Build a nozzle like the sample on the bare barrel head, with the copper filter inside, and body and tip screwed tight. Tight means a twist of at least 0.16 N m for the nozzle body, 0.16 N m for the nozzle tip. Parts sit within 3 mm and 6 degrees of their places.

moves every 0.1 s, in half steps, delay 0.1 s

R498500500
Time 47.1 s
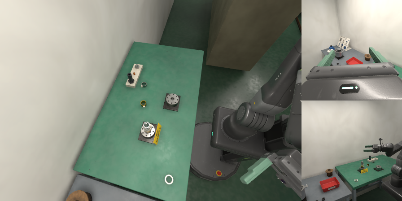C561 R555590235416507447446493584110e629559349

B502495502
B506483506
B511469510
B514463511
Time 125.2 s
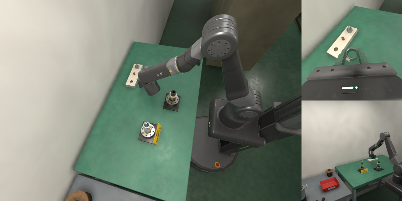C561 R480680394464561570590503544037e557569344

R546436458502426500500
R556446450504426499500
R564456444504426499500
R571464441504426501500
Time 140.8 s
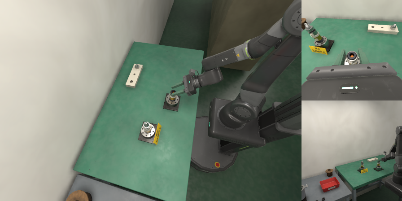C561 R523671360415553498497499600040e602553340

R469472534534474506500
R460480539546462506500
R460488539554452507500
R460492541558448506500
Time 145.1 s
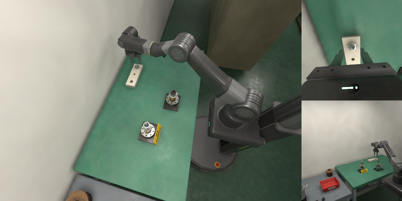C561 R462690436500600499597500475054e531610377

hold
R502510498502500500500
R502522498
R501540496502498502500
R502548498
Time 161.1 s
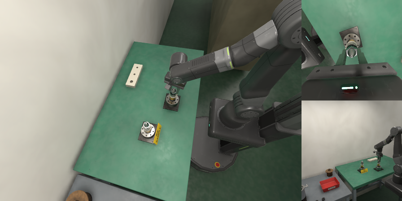C561 R526674360500600500423500564033e590554333

R502500498498604500513
R502500498500566500500
R502500498500524500500
hold
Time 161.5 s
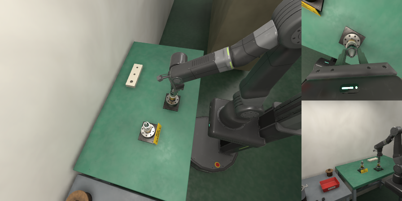C561 R526674360500600500473500596046e590554333

R500500502498492500500
R500498502498456500500
R500498500500416500500
R502498498500396502500
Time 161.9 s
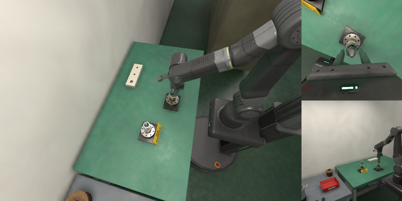C561 R526674360500600499453501588046e590554333

R502500500500392502500
R502500500500392500500
R500500500500392500500
R500500500500392500500
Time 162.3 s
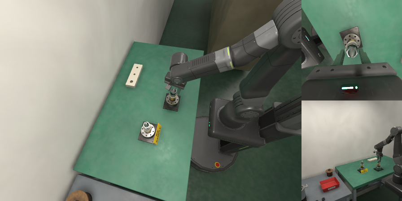C561 R526674360500600500404500527046e590554333

R502500500500392500500
R502498500500392500500
R502498500500392500500
R500500500500392500500
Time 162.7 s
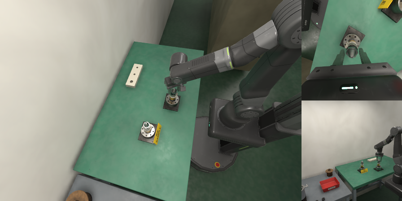C561 R526674360500600500414500449046e590554333

R500500500500392500500
R500500500500394500500
R502498500500394502500
R502498500500392502500
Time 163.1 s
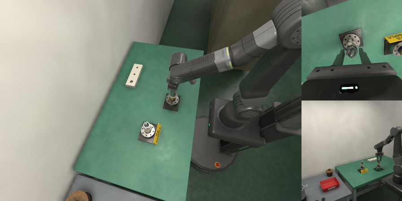C561 R526674360500600500477500403046e590554333

R502498500500392500500
R502500500500392500500
R500500500500392500500
R500500500500392500500
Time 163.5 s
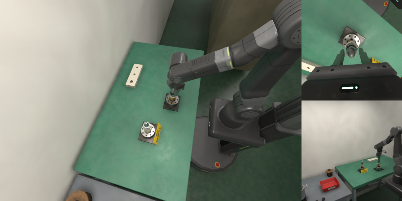C561 R526674360500600499555499416046e590554333

R502500500500392500500
R502500500500392502500
R502498500500394502500
R500498500500394502500
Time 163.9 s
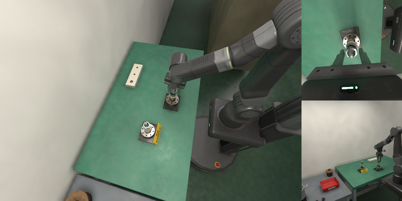C561 R526674360500600499598500481046e590554333

R500498500500392500500
R502500500500392500500
R502500500500400502500
R502500500500438502500
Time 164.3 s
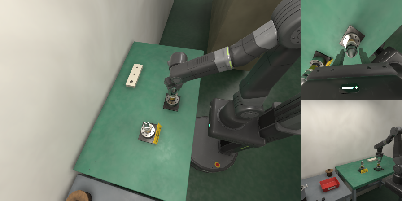C561 R526674360500600499582500557046e590554333

R502498500500476500500
hold
R500500500500500500460
R500500500500502500460
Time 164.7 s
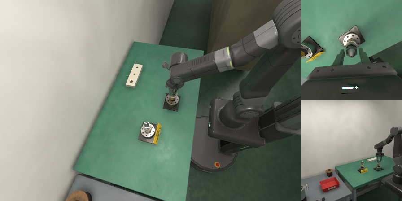C561 R526674360500600499569500572046e590554333

R500500500500502500460
hold
R502498500500500500460
hold
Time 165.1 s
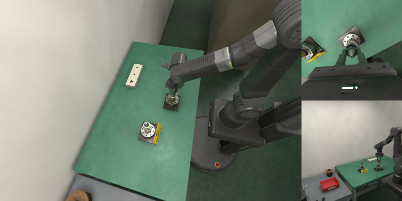C561 R526674360500600499570500571033e590554333

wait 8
R504498499
hold
hold
R504498499500546500500
R504498499500592500500
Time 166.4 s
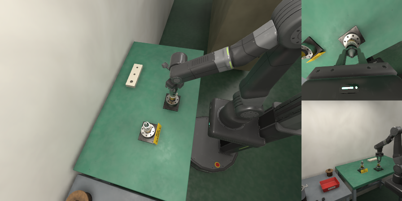C561 R526674360500600499579500562033e590554333

R504498499500612500500
R504498499500614500500
R504498499500612498500
R504498499500612498500
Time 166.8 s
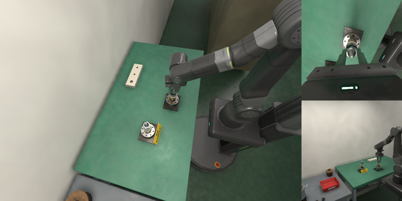C561 R525674360500600499599500484033e590554333

R504498499500614498500
R504498499500614498500
R504498499500612498500
R504498499500612498500
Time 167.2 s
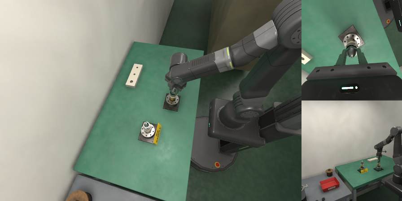C561 R525674360499600500562500422033e590554333

R504498499498612498500
R504498499498612498500
R504498499498614498500
R504498499498614498500
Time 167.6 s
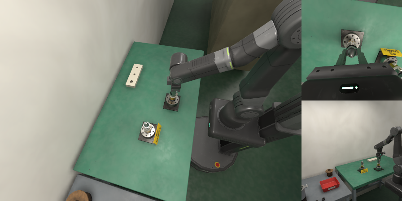C561 R525674360500600500473500404033e590554333

R504498497498612500500
R504498497498612500500
R504498497498612500500
R504498497498612500500
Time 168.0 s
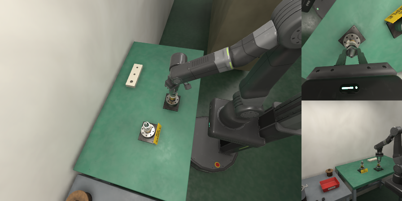C561 R525674360500600501411500455033e590554333

R504498497498612500500
R504498497498612500500
R504498497498612500500
R504498497498614500500
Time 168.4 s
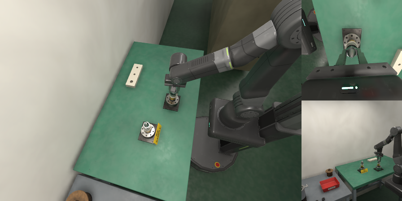C561 R526674360500600500407500536033e590554333

R504498497498614500500
R504498497498612500500
R504498497500612502500
R504498497500604500513
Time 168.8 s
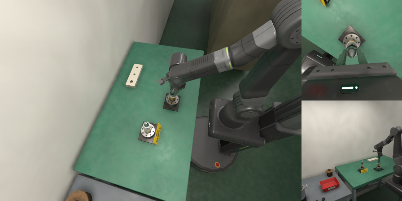C561 R526674360500600500465500594033e590554333

R504498497500566500500
R504498497500524502500
hold
R502498500500492500500
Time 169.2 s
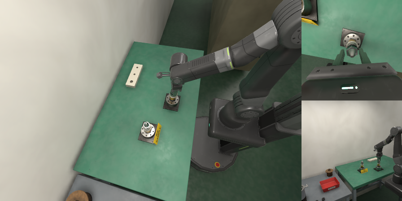C561 R526674359500600500493500600046e590554333

R500500500500456500500
R500500500500416500500
R502500500500396500500
R502498500500392500500
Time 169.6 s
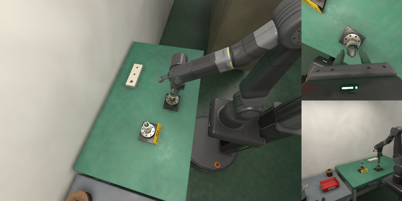C561 R526674359500600500444500583046e590554333

R500498500500392500500
R500500500500392500500
R502500500500392500500
R502500500500392500500
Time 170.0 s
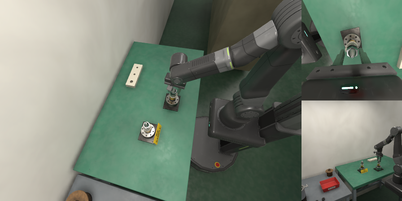C561 R526674359500600500401500517046e590554333

R502498500500392500500
R500498500500394500500
R500498500500394500500
R502500500500392500500
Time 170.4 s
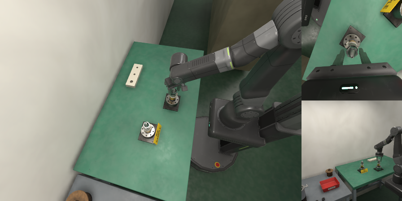C561 R526674359500600500419500441046e590554333

R502500500500392500500
R502500500500392500500
R500500500500392500500
R500500500500392500500
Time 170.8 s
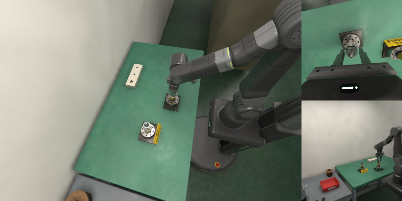C561 R526674359500600500487500401046e590554333

R502498500500392500500
R502498500500392500500
R502500500500394500500
R500500500500394500500
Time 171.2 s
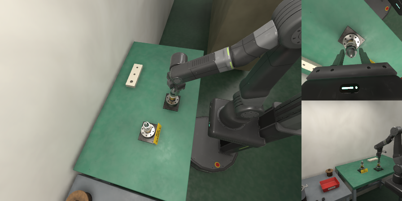C561 R526674359500600500562500422046e590554333

R500498500500392502500
R502498500500392502500
R502500500500392500500
R500500500500392500500
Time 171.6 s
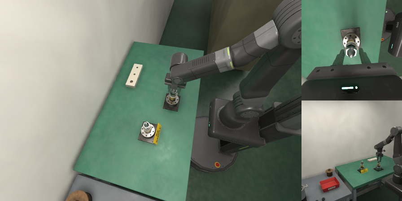C561 R526674359500600500598500481046e590554333

R500500500500392500500
R502498500500400500500
R502498500500438500500
R502500500500478502500
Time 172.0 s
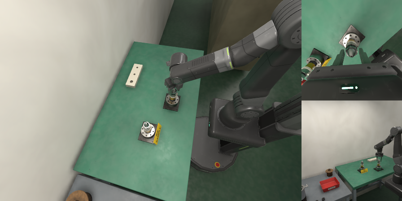C561 R526674359500600500584500554046e590554333

hold
R502498500500500500460
R500498500500500500460
R500500500500500500460
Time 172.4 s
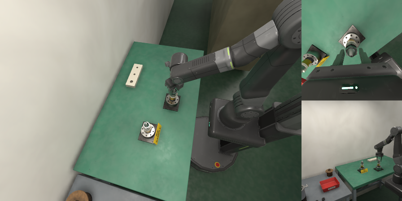C561 R526674359500600500583500556046e590554333

hold
R502500500500500500460
R502498500500500500490
R502498500500500500490
R502498500500500500490
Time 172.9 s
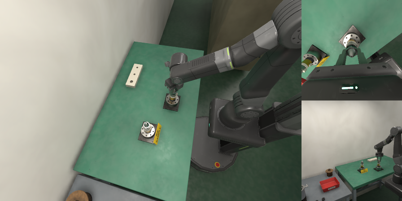C561 R526674359500600500583500556033e590554333

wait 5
R502498500500546500500
R502498500500594500500
R502498500500612500500
R504498501500612500500
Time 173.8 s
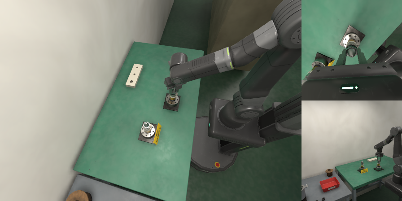C561 R526674359500600500599500515033e590554333

R504498501500612500500
R504498501500612498500
R504498499498612498500
R506498499500612500500
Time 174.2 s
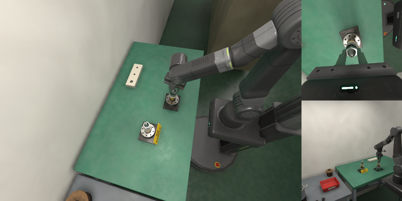C561 R525674359500600500584500445033e590554333

R506498499498612500500
R506498499498612498500
R506498499498612498500
R506498499498612500500
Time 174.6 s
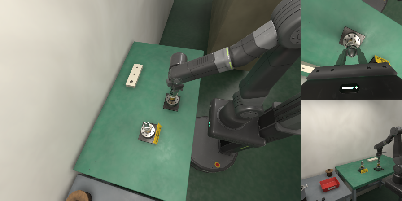C561 R525674360500600500505500400033e590554333

R506498497498612500500
R506498497498612498500
R506498497498612500500
R506498497498612500500
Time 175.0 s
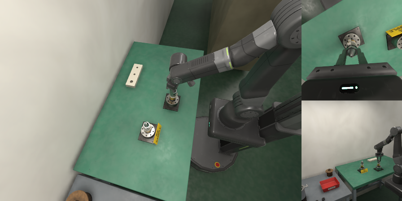C561 R525674360500600500429500429033e590554333

R505498495498612500500
R505498495498612500500
R505498495498612500500
R505498495498612500500
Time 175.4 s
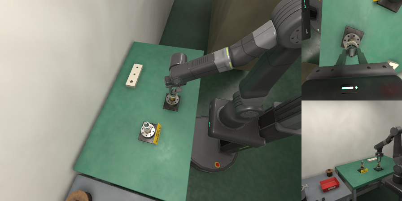C561 R526674360500600500400500505033e590554333

R503498495498612500500
R503498495498614500500
R503498495498614500500
R503498495498604500513
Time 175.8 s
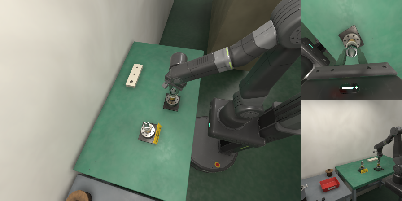C561 R526674360500600500430500571033e590554333

R503498495498564500500
R501498496500524500500
hold
R500500500498492502500
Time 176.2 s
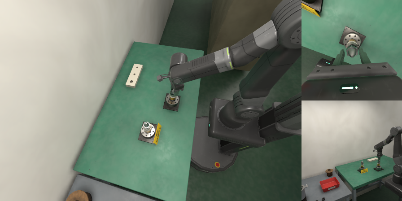C561 R526674359500600500473500596046e590554333

R502500502498458502500
R502500500500420500500
R502500500500402500500
R500500500500398500500
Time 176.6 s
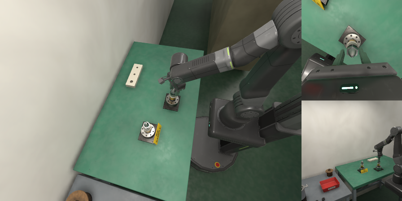C561 R526675359500600500437500578046e590554333

R502498500500398500500
R502498500500398500500
R502498500500398502500
R500500500500398502500
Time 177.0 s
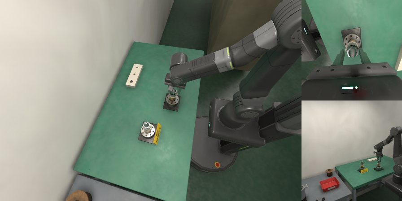C561 R526674359500600500401500513046e590554333

R500500500500398500500
R500500500500398500500
R502500500500398500500
R502498500500398500500
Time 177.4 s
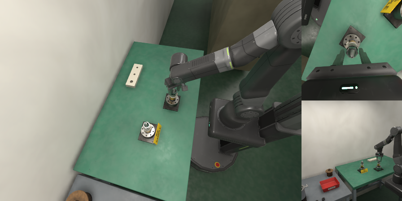C561 R526675359500600499419499441046e590554333

R502498500500398500500
R500500500500400500500
R502500500500400500500
R502500500500398502500
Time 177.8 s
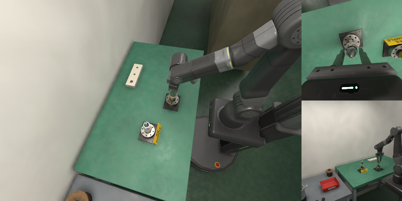C561 R526675359500600499482499402046e590554333

R502498500500398502500
R500498500500398500500
R500498500500398500500
R500500500500398502500
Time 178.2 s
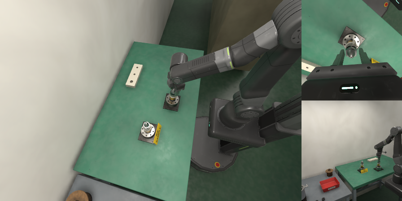C561 R526674359500600499555499417046e590554333

R502500500500398502500
R502500500502406500500
R502500500502442500500
R502500500500478500500
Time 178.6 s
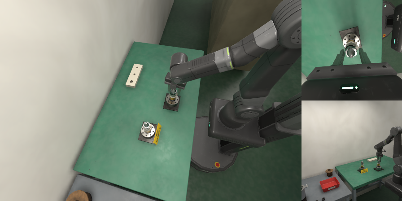C561 R526674359500600500596500472046e590554333

R502498500
R500498500500500500460
R500498500500502500460
R502500500500502500460
